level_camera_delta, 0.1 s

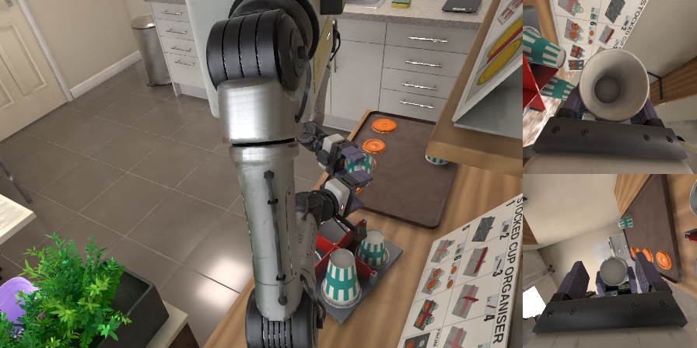R 166 674 688, 81 21 56, -21 98 -6, 74. L 167 678 772, 56 7 -83, 21 -98 6, 64. Base. Camera 896, -7 65 75, 99 11 0

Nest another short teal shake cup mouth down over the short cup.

R508505521502500499500 L500500500500500500499 B500500500
